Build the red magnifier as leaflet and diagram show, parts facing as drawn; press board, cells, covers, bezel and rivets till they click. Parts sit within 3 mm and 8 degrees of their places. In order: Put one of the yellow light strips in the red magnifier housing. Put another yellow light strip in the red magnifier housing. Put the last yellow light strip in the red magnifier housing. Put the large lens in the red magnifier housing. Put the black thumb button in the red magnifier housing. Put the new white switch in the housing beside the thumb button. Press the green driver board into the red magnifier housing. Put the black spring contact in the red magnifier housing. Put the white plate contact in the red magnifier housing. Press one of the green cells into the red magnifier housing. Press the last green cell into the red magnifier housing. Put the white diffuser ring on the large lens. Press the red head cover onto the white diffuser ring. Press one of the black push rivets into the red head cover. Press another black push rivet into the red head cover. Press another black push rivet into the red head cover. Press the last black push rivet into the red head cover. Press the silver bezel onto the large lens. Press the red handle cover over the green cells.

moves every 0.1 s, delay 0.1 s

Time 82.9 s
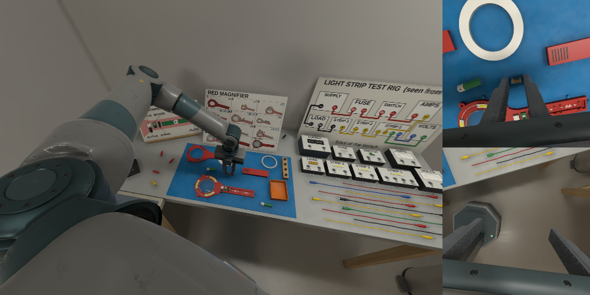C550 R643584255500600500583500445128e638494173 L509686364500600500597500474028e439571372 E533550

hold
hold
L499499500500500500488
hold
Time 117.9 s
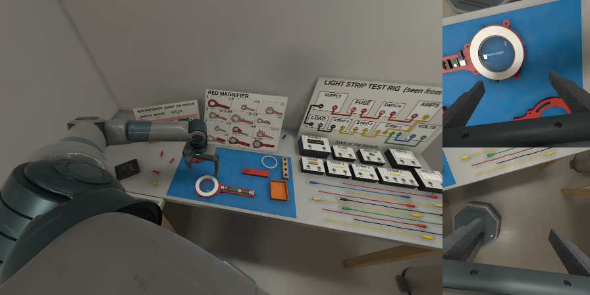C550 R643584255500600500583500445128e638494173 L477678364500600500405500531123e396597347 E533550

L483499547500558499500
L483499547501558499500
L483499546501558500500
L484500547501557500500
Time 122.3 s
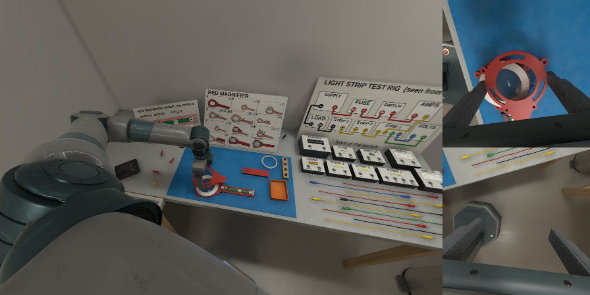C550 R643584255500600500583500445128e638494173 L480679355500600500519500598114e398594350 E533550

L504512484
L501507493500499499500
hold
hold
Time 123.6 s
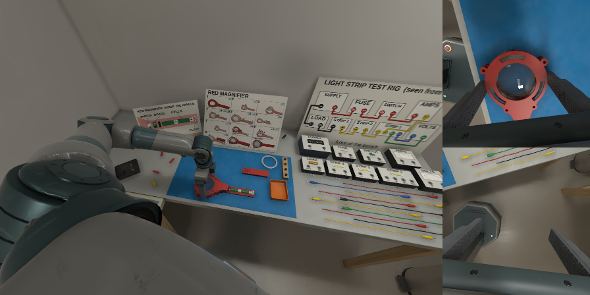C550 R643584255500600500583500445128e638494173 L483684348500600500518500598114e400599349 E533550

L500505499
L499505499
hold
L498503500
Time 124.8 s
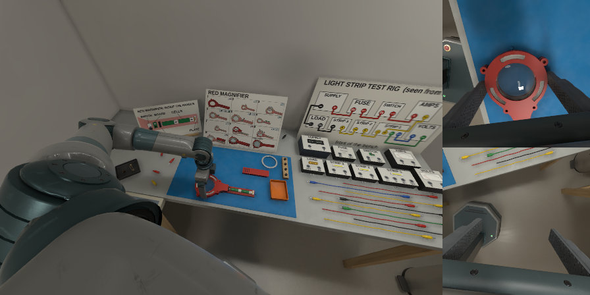C550 R643584255500600500583500445128e638494174 L483686348500600499518501598114e400600349 E533550

L499514500
L499513500
L499508500
L499503500
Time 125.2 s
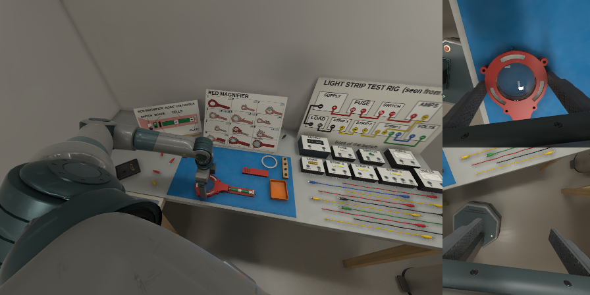C550 R643584256500600500583500445128e638494175 L483686349500600500518500598114e401600349 E533550

L499501500
hold
hold
hold
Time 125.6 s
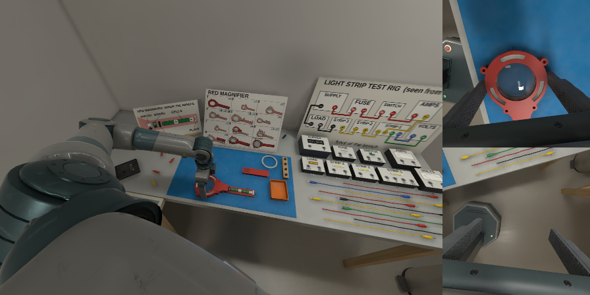C550 R643584255500600500583500445128e638494173 L483686348500600499518501598114e400600348 E533550

L500504499
L500507500
L500510500
L499512500
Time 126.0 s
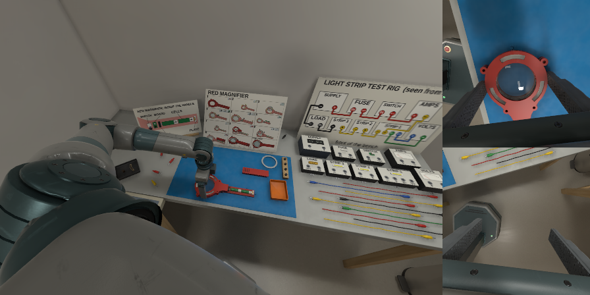C550 R643584255500600500583500445128e638494173 L483686348499600500518500598114e400600349 E533550

L499514500
L499516500
L499517500
L499514500
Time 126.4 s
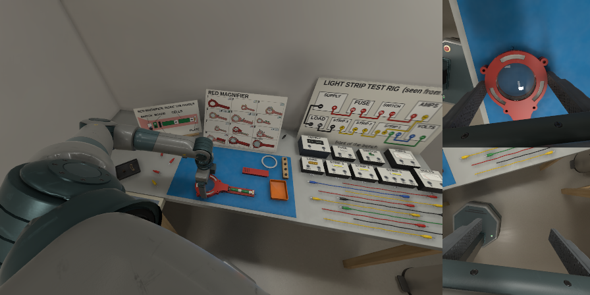C550 R643584256500600500583500445128e638494175 L483686349500600500518500598114e401601349 E533550

L499506499
L499500499
L499498499
hold
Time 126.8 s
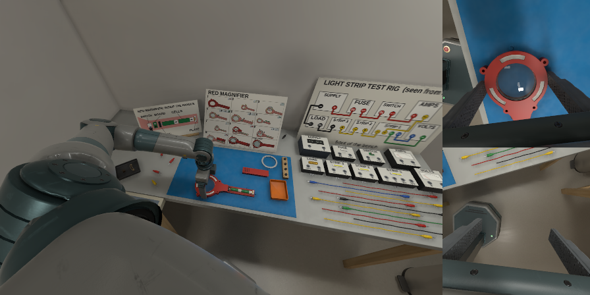C550 R643584256500600500583500445128e638494175 L483687348499600500518500598114e401601349 E533550

hold
hold
hold
hold
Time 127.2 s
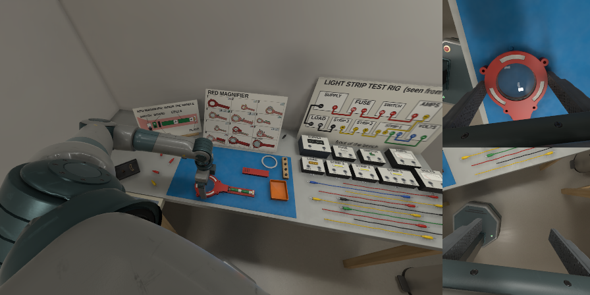C550 R643584255500600500583500445128e638494173 L483686347500600500518500598114e400600348 E533550

hold
L500499500500500500510
L500499500500500500507
hold
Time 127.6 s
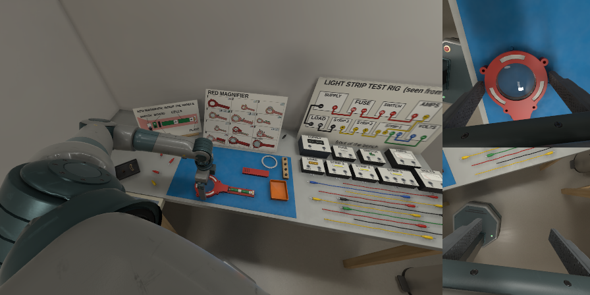C550 R643584255500600500583500445128e638494173 L483686347499600500518500598124e400600348 E533550

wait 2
L499499499
L499497499
L499493499
L500488500
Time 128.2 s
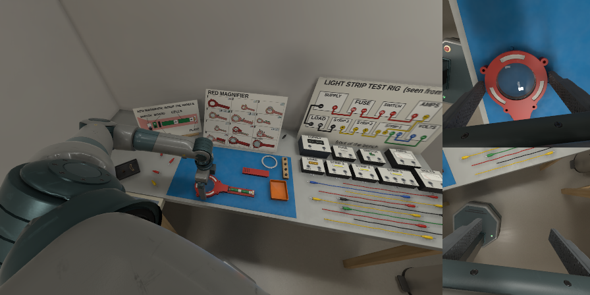C550 R643584255500600500583500445128e638494173 L483686347499600500518500598121e400600348 E533550

L503483500500502499500
L508478501500504499500
L523477504500508500500
L540478508500512500460
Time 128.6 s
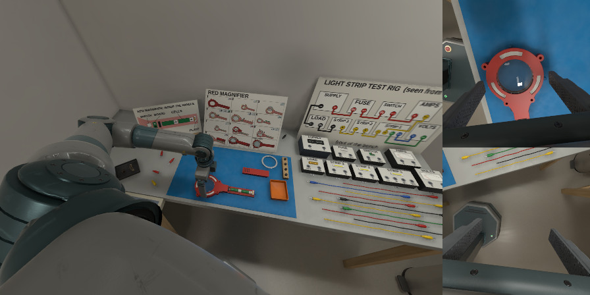C550 R643584255500600500583500445128e638494173 L484680348500600500521500598121e400599349 E533550

L558484512500516500460
L569490514500518500460e569513523
L575495515501519500460
L577497516501520500460
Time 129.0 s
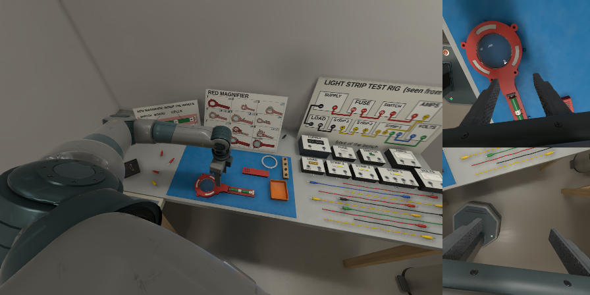C550 R643584255500600500583500445128e638494173 L503676352500600499537501593049e415602355 E533550

L577498515501520500479
L577498516500520500500
L577499515500520500500
L577499516500520499500
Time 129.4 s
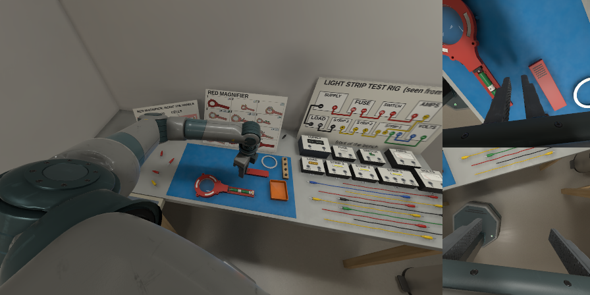C550 R643584255500600500583500445128e638494173 L528676357499600499558501582020e441605360 E533550

L577499516501520499500
L576498516501520499500
L576498516501520499500
L575499516501519499500
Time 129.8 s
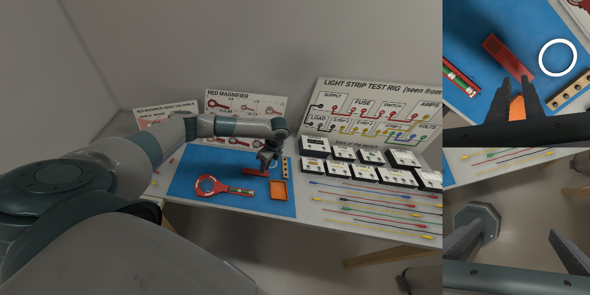C550 R643584255500600500583500445128e637494173 L554676362499600499575501567020e466603361 E533550

L569502515501518499500
L559506513501516499500
L542511509501512498500
L525515506501508498500
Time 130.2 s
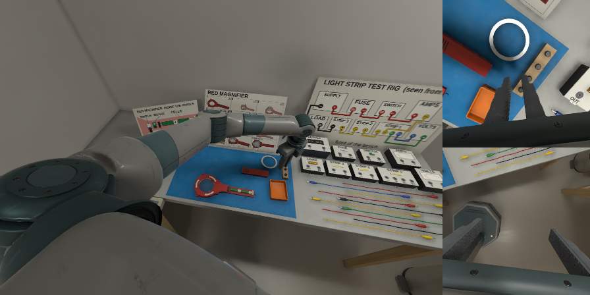C550 R643584255500600500583500445128e637494173 L576677367499600499586502550020e491598356 E533550

L511513503
L502507502501502499500
L499502501
hold
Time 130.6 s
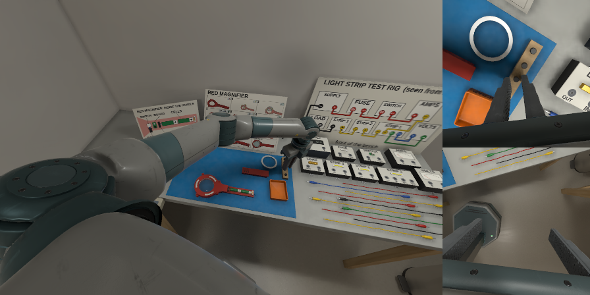C550 R643584255500600500583500445128e637494173 L581681368500600500589500545020e498598352 E533550

hold
hold
hold
hold
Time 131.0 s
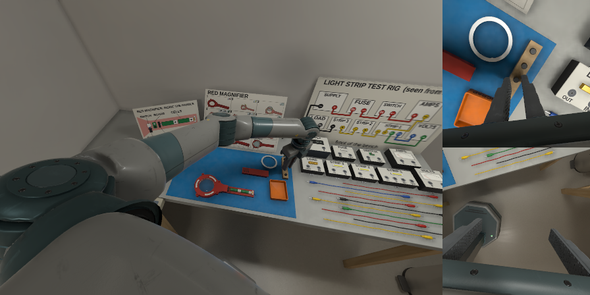C550 R643584255500600500583500445128e637494173 L581681368500600500589500545020e498598352 E533550

L497499500
hold
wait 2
L499502499
L500504499
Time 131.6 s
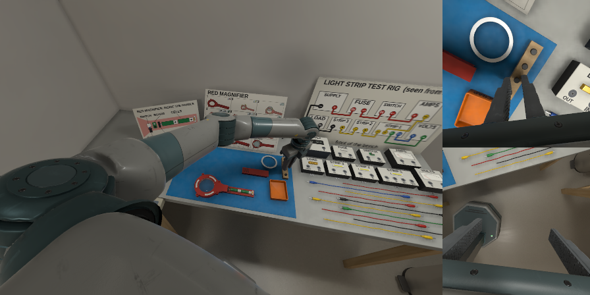C550 R643584255500600500583500445128e637494173 L581681368500600500589500545020e498598352 E533550

L500507499
L499507499
L499506500
L498504500
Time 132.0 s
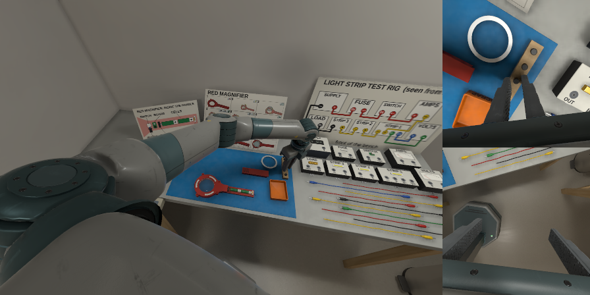C550 R643584255500600500583500445128e637494173 L581683368500600500589500545020e498599351 E533550

hold
hold
hold
L499499499500500500486
hold
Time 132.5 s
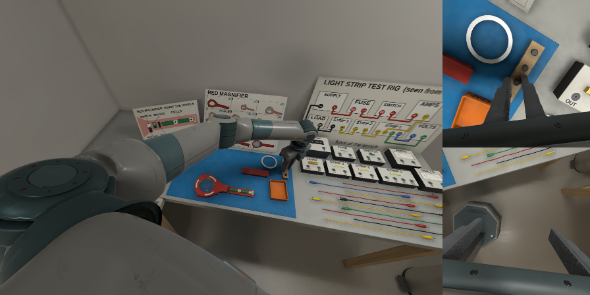C550 R643584255500600500583500445128e637494173 L581684368500600500589500545020e498600351 E533550

hold
hold
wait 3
L499496500
L498493500
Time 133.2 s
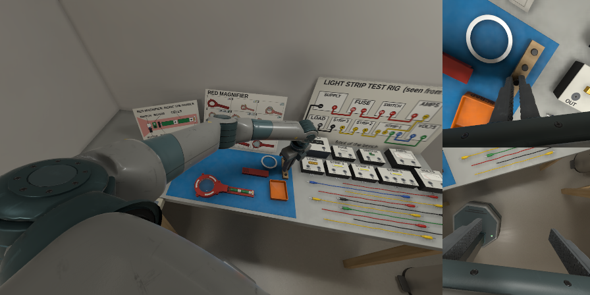C550 R643584255500600500583500445128e637494173 L581684368500600500589500545010e499600351 E533550

L498489500
L498486500
L498483500
L496480499
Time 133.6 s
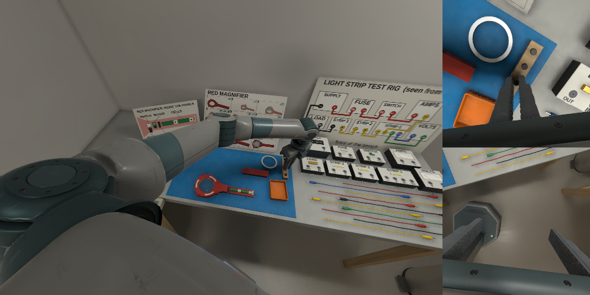C550 R643584255500600500583500445128e637494173 L581682368500600500589500545010e498599352 E533550

L485480496
L471481494
L452486490e451507518
L435492487
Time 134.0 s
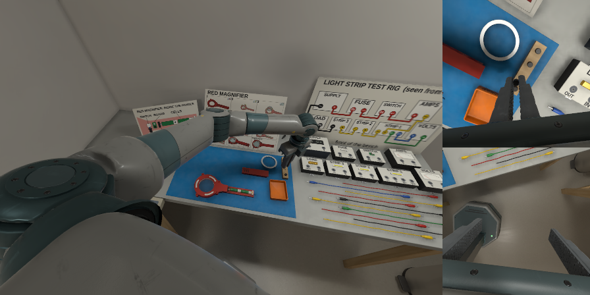C550 R643584255500600500583500445128e637494173 L576675367500600501589500545010e493597356 E533550

L424497484
L419499483
L418500482
L417500482
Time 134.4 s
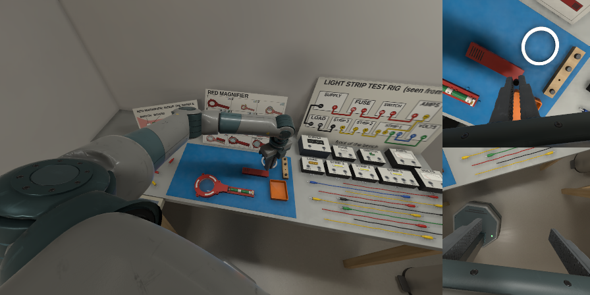C550 R643584255500600500583500445128e637494172 L556673363501600501589499545010e470600362 E533550

L417500482
L417500483
L417500483
L418501483
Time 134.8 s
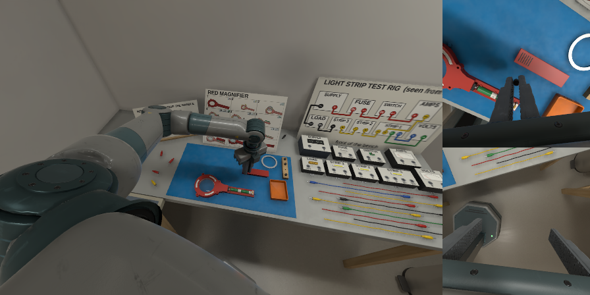C550 R643584255500600500583500445128e638494172 L526673357501600501589499545010e444599363 E533550

L425504484
L435508485
L453513489
L470516493
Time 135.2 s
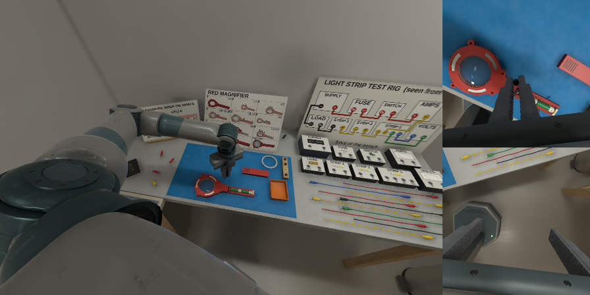C550 R643584255500600500583500445128e638494173 L503675353500600500589500545010e421596360 E533550

L485513496
L494508499
hold
hold
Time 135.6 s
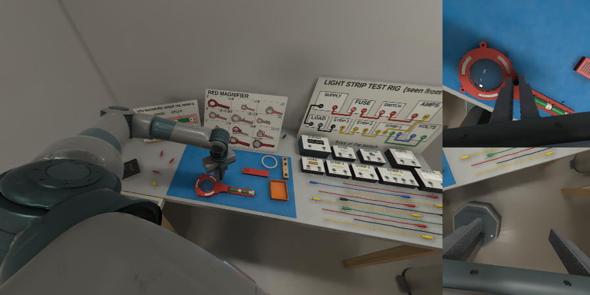C550 R643584255500600500583500445128e638494173 L498679352500600500589500545010e414596358 E533550

L498499499
hold
L499500499
L499502500
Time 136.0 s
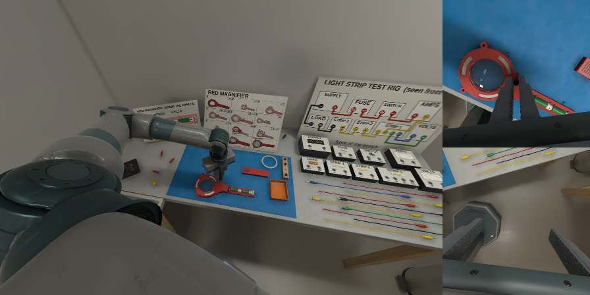C550 R643584255500600500583500445128e638494173 L498679352500600500589500545010e414596358 E533550

L499503500
L499504500
L499504500
L499504499
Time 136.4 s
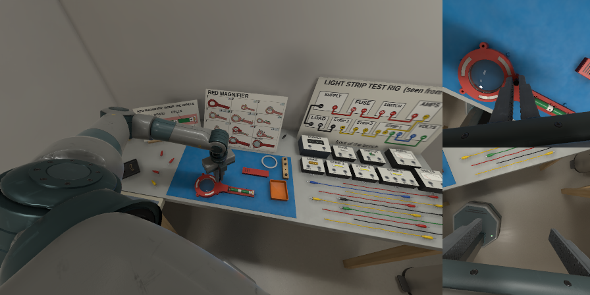C550 R643584255500600500583500445128e638494173 L497680352500600500589500545010e414597357 E533550

L499503499
hold
hold
L499498500
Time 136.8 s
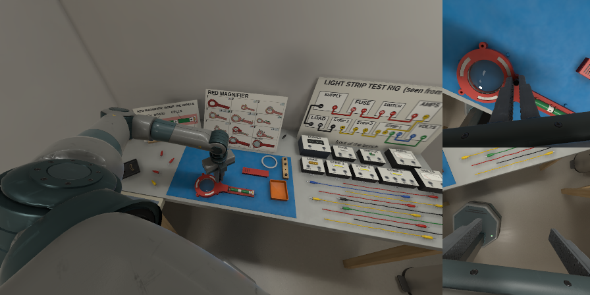C550 R643584255500600500583500445128e638494173 L497681352500600500589500545010e414597357 E533550

L499495500
L499494500
hold
L500498499
L500500499
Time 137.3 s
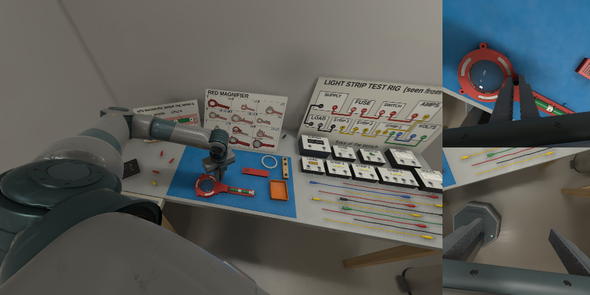C550 R643584255500600500583500445128e638494173 L497680352500600500589500545010e414597357 E533550

L500502499
L499503500
L499503500
L499503500
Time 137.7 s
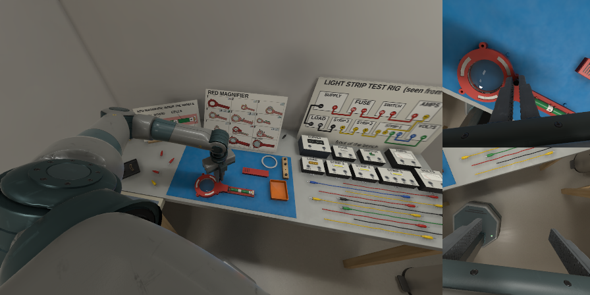C550 R643584255500600500583500445128e638494173 L498681352500600500589500545010e414597357 E533550

hold
hold
hold
hold
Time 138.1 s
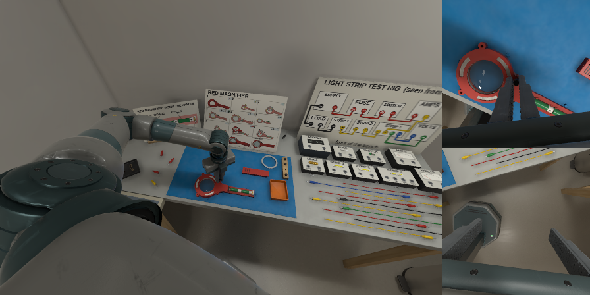C550 R643584255500600500583500445128e638494173 L498681352500600500589500545010e414597357 E533550

L499503500
L499505500
L499508500
L499509500
L499510500
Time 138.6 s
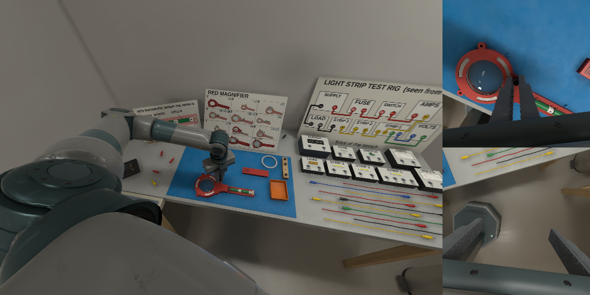C550 R643584255500600500583500445128e638494173 L498682352500600500589500545010e414598357 E533550

L499510500
L499510500
hold
L499503500
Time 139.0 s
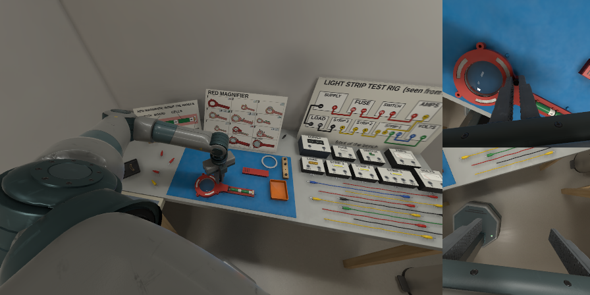C550 R643584255500600500583500445128e638494174 L498684352500600500589500545010e415599357 E533550

L499500500
L499499500
hold
hold
hold
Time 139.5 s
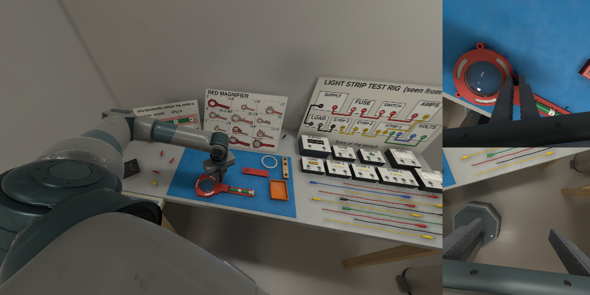C550 R643584255500600500583500445128e638494173 L498684352500600499589500545010e415598357 E533550

hold
hold
L499499499500500500510
L499499499500500500506
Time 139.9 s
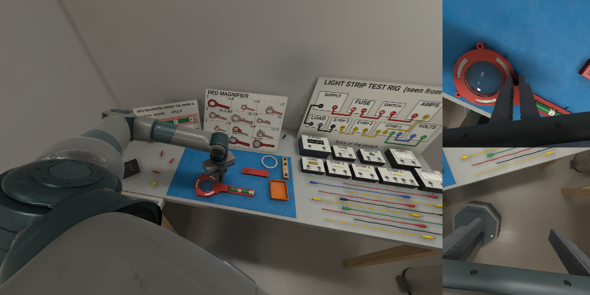C550 R643584255500600500583500445128e638494173 L498684352500600500589500545016e415598357 E533550

hold
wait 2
L499499499
L499495499
L499491499
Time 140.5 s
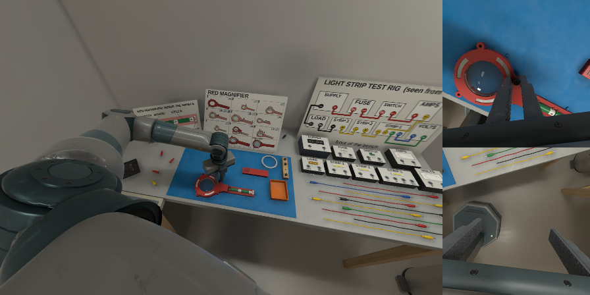C550 R643584255500600500583500445128e638494173 L498684352500600500589500545016e415598357 E533550

L503485500
L509480501
L523480503500500500503
L542484504
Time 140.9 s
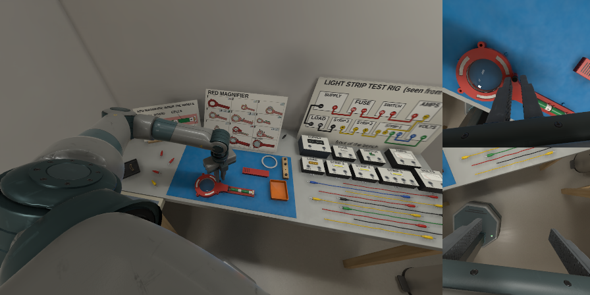C550 R643584255500600500583500445128e638494173 L499679352500600500589500545016e415597358 E533550

L561490506
L574494507
L580497508
L582498508
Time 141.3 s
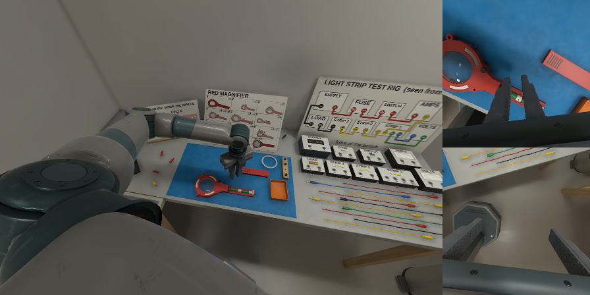C550 R643584255500600500583500445128e638494173 L519676354500600499589501545019e431600361 E533550

L582499508
L582499507
L582499508
L582499508
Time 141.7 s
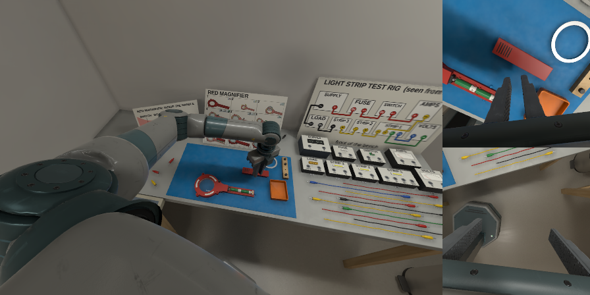C550 R643584255500600500583500445128e637494173 L546676357499600499589501545019e458602362 E533550

L579500508
L572501508
L557506506
L539511505
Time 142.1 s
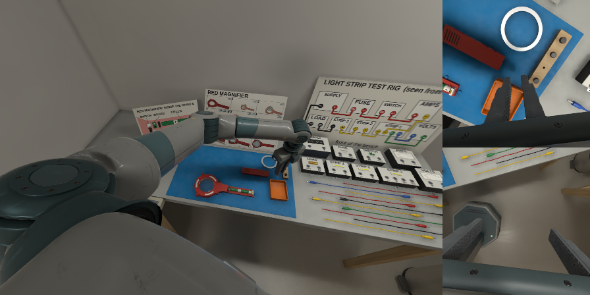C550 R643584255500600500583500445128e637494173 L571677359499600499589502545019e484601357 E533550

L521513503
L508510502
hold
L499501500501500499500
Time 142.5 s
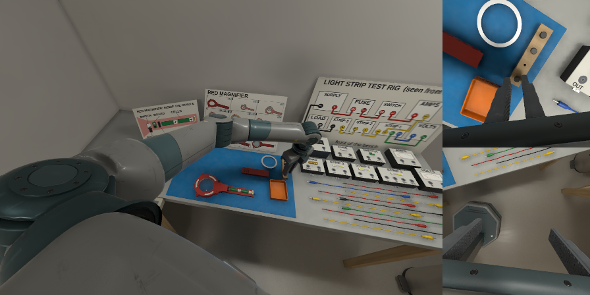C550 R643584255500600500583500445128e637494173 L579680360499600499589501545019e495600353 E533550

hold
hold
L499502500
L499505500
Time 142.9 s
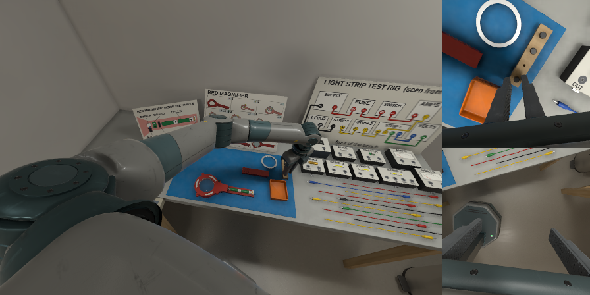C550 R643584255500600500583500445128e637494173 L579680360500600500589500545019e495601352 E533550

L499508500
L499508500
L499506500
L499504500
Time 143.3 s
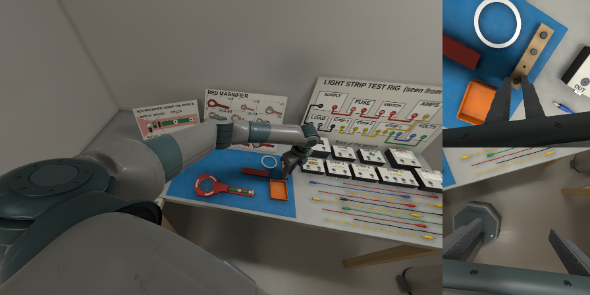C550 R643584255500600500583500445128e637494173 L579683361500600500589500545019e496601352 E533550

hold
hold
hold
L498499499500500500487
hold
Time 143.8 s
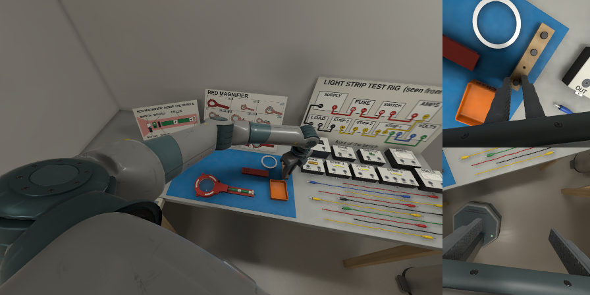C550 R643584255500600500583500445128e637494173 L579684361500600500589500545019e496602351 E533550

hold
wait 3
L499498500
L499496500
L499493500
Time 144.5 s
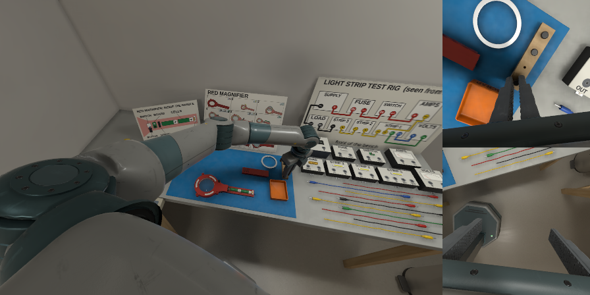C550 R643584255500600500583500445128e637494173 L579684361500600500589500545010e496602351 E533550

L499489499
L498486499
L498482499
L495480499
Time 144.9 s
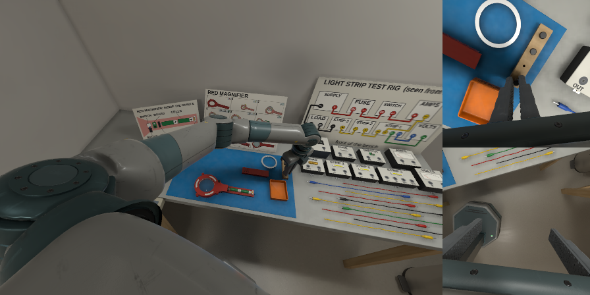C550 R643584255500600500583500445128e637494173 L579681360500600500589500545010e495601352 E533550

L484479496
L469481492
L450486487e451506516
L434492483
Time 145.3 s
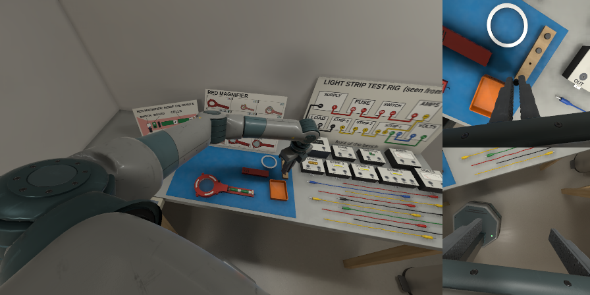C550 R643584255500600500583500445128e637494173 L574674359500600501589500545010e490599356 E533550

L423497480
L418499478
L417500477
L417500477
